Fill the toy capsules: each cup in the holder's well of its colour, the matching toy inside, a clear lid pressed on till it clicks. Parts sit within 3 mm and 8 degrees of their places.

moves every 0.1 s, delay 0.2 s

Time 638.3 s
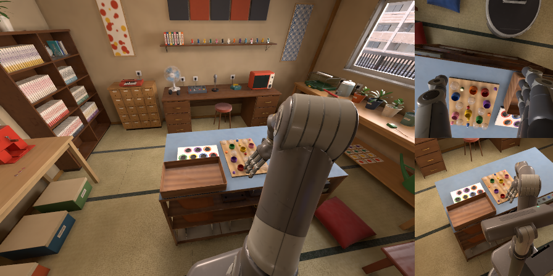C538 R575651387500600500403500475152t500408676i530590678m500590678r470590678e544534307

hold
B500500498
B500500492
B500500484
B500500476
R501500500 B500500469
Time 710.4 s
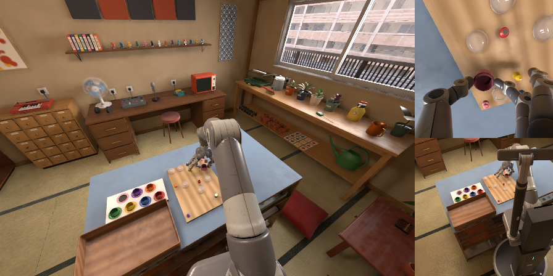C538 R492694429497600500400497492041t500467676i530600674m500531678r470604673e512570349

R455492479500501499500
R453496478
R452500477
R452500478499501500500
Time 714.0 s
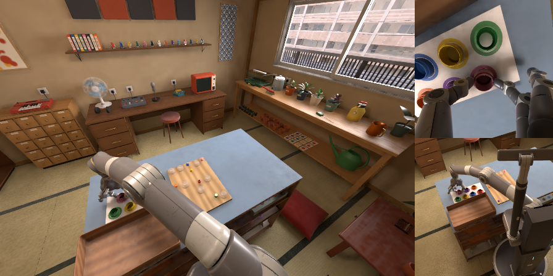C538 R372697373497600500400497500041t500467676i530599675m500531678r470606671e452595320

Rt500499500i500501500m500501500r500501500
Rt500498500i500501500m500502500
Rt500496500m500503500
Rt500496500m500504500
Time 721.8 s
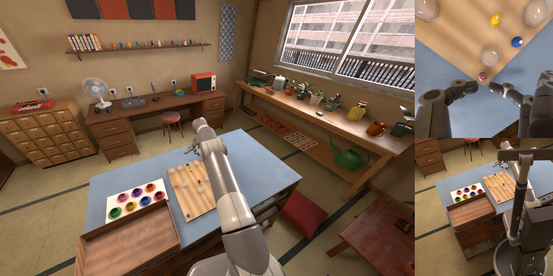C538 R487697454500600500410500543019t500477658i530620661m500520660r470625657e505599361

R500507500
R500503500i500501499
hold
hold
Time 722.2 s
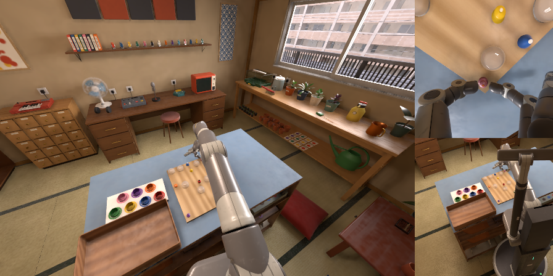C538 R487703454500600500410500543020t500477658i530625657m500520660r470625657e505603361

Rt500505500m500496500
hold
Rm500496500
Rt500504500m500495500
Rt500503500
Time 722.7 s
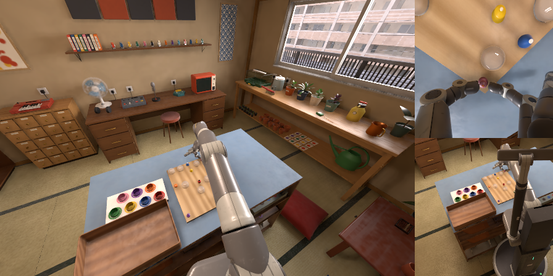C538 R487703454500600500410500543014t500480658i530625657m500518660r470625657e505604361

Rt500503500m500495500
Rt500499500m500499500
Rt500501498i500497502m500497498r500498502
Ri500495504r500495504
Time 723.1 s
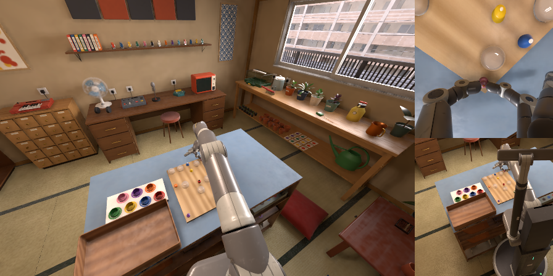C538 R487703454500600500410500543008t500483658i530625657m500514660r470625657e505603361

Rt500502499i500493506m500497499r500494505
Ri500493505m500497499r500495504
Ri500492506r500494505
Rr500494504
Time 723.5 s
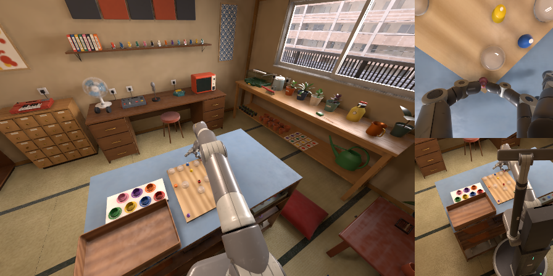C538 R487703454500600500410500543008t500482658i530620661m500514660r470620661e505604361

R500497500i500496503r500496503
R500492500
R496486497r500497502
R490480493
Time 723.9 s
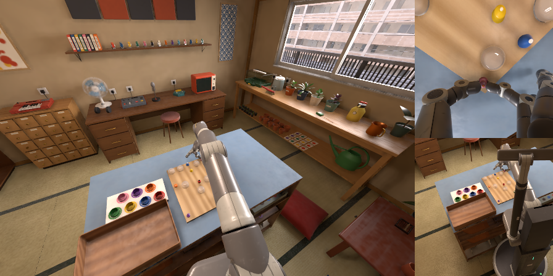C538 R487703454500600500410500543008t500482658i530612667m500514660r470613666e505603361

R480478486500502500500
R468481477500503500500
R461487472499504500500
R457493470499504500500
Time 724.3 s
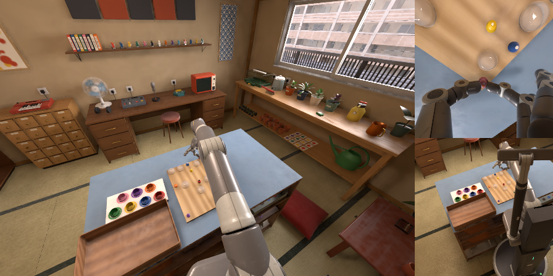C538 R483695451500600501410499544008t500482658i530611667m500514660r470611668e503595359

R457498470500504500500
R456500469500505500500
R456500469499505500500
R456500470499505500500e474493482
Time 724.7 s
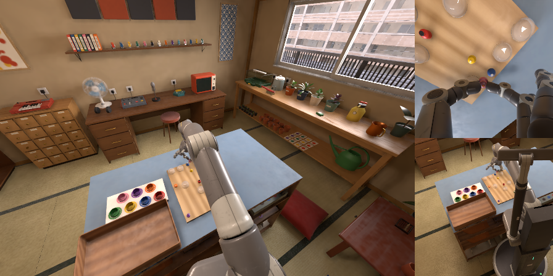C538 R465692438500600501413499549008t500482658i530611667m500514660r470611668e493584351

R457500470499505500500
R457499469500504500500
R457499469500504500500
R457500470500505500500
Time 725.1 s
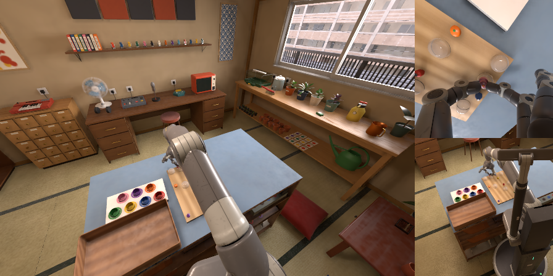C538 R445692424500600500417500556008t500482658i530611667m500514660r470611668e482580343

R456500470500505500500
R456500469499505500500
R457500469499505500500
R457500470500504500500
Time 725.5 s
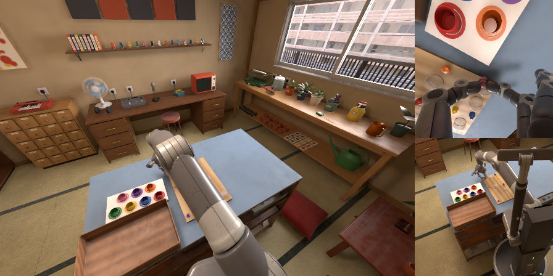C538 R426692411500600500421500562008t500482658i530611667m500514660r470611668e473579335

R457500470500504500500
R457500470500505501500
R457500470500505501500
R456500469500504500500
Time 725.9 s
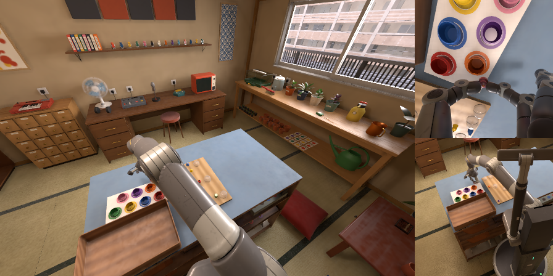C538 R407692397501600500426501567008t500482658i530611667m500514660r470611668e463582328

R456500469500504500500
R457500470500505501500
R462500473500504501500
R468501478500503501500
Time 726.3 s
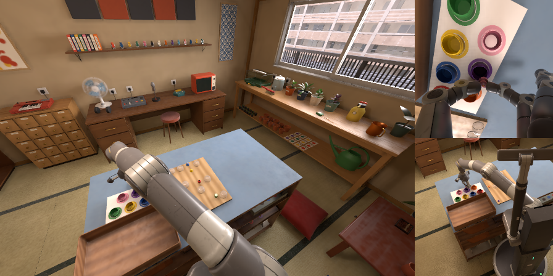C538 R388692384501600500431500573008t500482658i530611667m500514660r470611668e455588321

R477503484500503500500
R487504491
R494504496
R498503499500500501500
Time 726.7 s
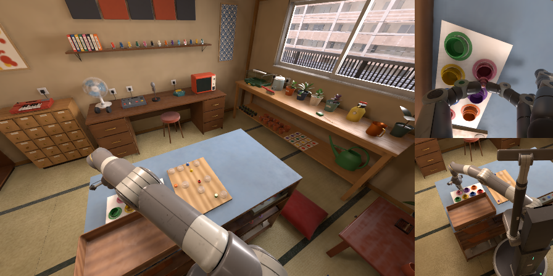C538 R373692374500600500436500577008t500482658i530611667m500514660r470611668e449596316

hold
hold
hold
hold
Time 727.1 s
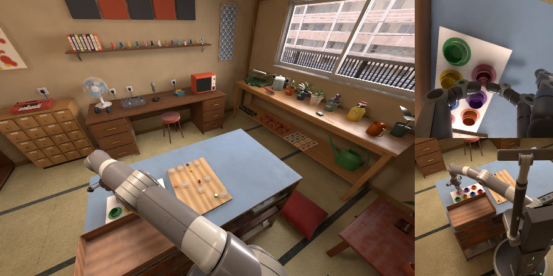C538 R372694373500600500436500577008t500482658i530611667m500514660r470611668e448597316

R500502500m500496498
R500505500
R500510500
R500511501
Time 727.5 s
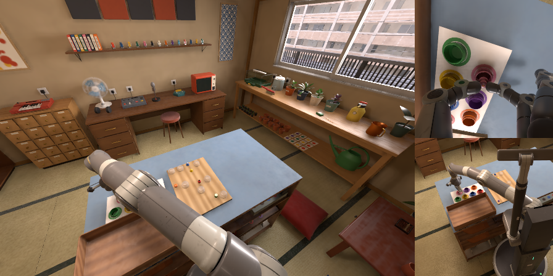C538 R372694373500600500436500577008t500482658i530611667m500514660r470611668e448598316

R500509501
R500506500
hold
Rm500497498
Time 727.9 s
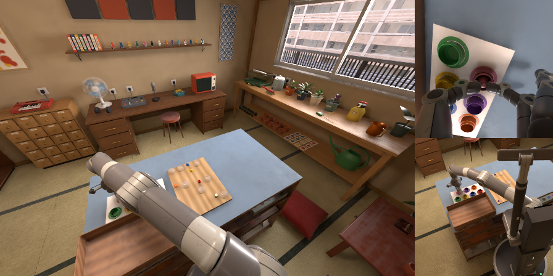C538 R372699373500600500436500577008t500482658i530611667m500514660r470611668e448600317

Rt500501500m500499500
Rt500499500m500501500
R500500500t500498500m500502500
Rt500496500m500504500
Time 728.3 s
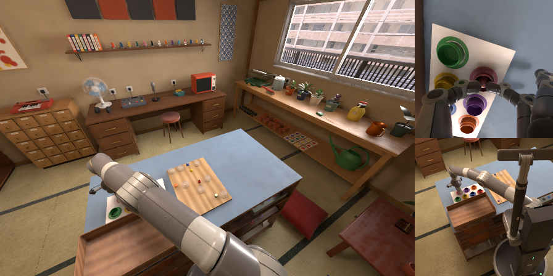C538 R372699373500600500436500577008t500482658i530611667m500514660r470611668e448600317

Rt500496500i500506496m500506500r500506496
Ri500509493r500510493
Ri500510492r500510492
Ri500508494r500507494
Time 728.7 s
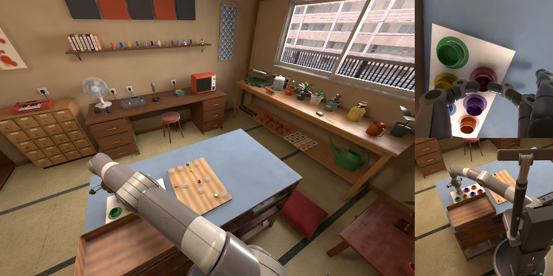C538 R372699373500600500436500577016t500479658i530614666m500518660r470614666e448601317

Ri500505496r500504496
Ri500503498r500503497
Ri500501499
Ri500501499
Rr500503497
Rr500503497
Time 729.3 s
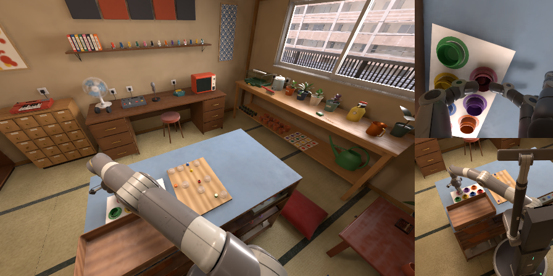C538 R372699373500600500436500577019t500478658i530624658m500520660r470618663e448601317

R500499500r500504497
R500495500r500505496
R502490500m500499500r500509492
R508483498t500502499i500497502m500497499r500505496
R517479496500501500500t500502500i500501500m500497500r500505496
R527482493500503500500t500502499i500499501m500497499r500502498e510457487
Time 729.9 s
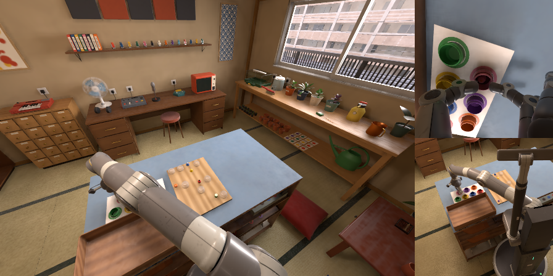C538 R372697373500600500436500577019t500478658i530624657m500520660r470620661e448599316

R536489490500504500500t500502500i500502499m500499500r500502498
R542494489501505500500t500501499i500499501m500497499r500501499
R547497488501506500500t500501500i500501499m500501500r500504496
R551499487500507500500
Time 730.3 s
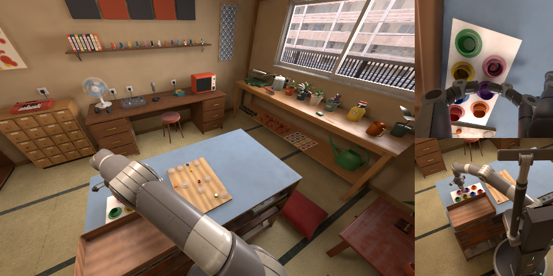C538 R383690370499600501439499579014t500480658i530624658m500517660r470621660e453581312

R552500487500507500500
R552500487500506499500r500503497
R552500486500506499500
R552500486501507500500
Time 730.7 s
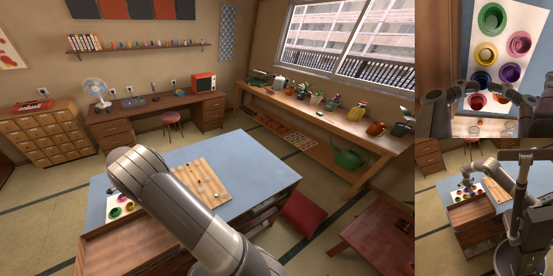C538 R404689365498600502447497585014t500480658i530625657m500518660r470621660e462563306

R551500487501507500500r500503497
R551500487500507499500
R551500487500507499500
R552500487501506500500r500503497
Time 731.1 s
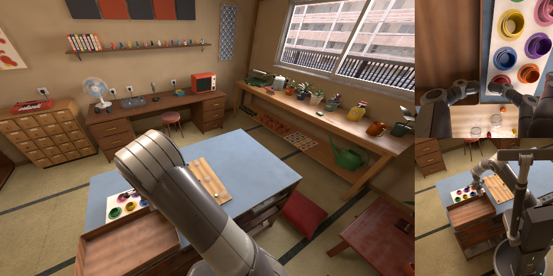C538 R427689359497600504456495590014t500480658i530625657m500518660r470620661e473550302

R552499487501506500500e521483491
R551500487500507499500r500503497
R549500487500507499500r500503497
R545500488501506499500r500503497
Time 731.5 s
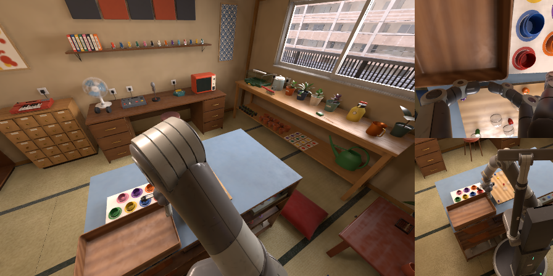C538 R450689353497600506465493593014t500480658i530625657m500518660r470619662e483542299

R538500490501505500500r500503497
R525503493
R511506498500501499500r500505496
R502507500r500506495
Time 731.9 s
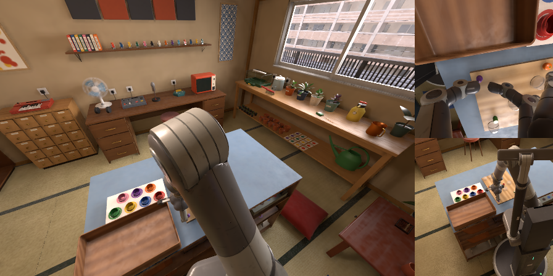C538 R469689348497600507474492596014t500480658i530625657m500518660r470616664e493536296

R499505500r500505496
R500502500r500505496
Rr500505496
Rr500505496
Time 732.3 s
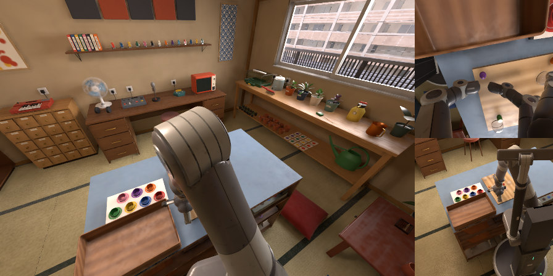C538 R472692347498600508475492596014t500480658i530625657m500518660r470619662e493537298

hold
hold
R501505501r500502498
R501511501
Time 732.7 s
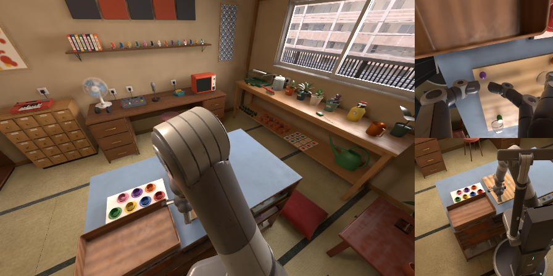C538 R472692347498600508475492596014t500480658i530625657m500518660r470623658e492537298

R502518502
R502523501
R501519501
R500511501
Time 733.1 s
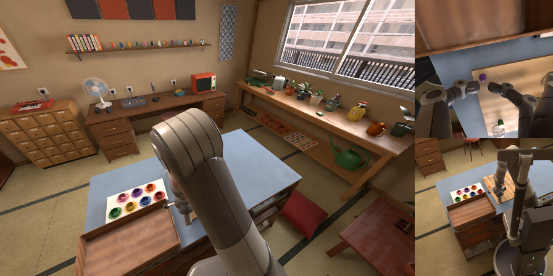C538 R473698348499600507475492596014t500480658i530625657m500518660r470623659e490539302

R500504500
hold
hold
Rt500504500m500496500r500502498
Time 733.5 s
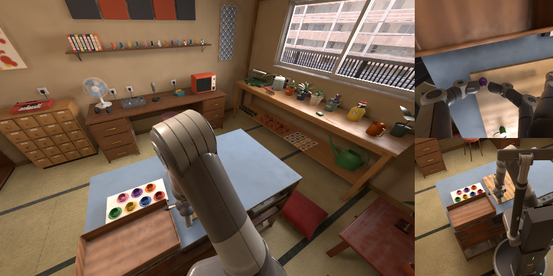C538 R473702348498600507475492596014t500480658i530625657m500518660r470623659e488543307

Rt500505500m500495500
hold
Rt500504500m500495500
Rt500503500m500495500
Rt500499500i500499501m500499500r500502498
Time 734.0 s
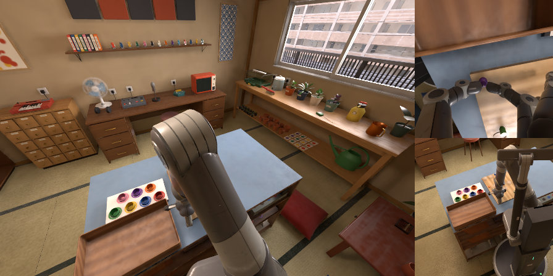C538 R473702348498600508475492596006t500484658i530625657m500514660r470622659e488543307

Ri500497502r500501499
Ri500497503m500500498
Rt500501499i500497503m500498499r500501499
hold
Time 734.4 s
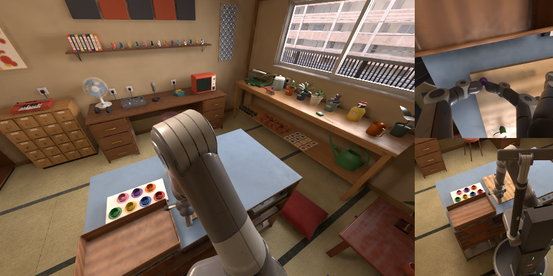C538 R473702348498600508475492596005t500484658i530624658m500513661r470622660e488543307

Ri500499501
Ri500501499
R500496500i500501499r500502498
R499489500
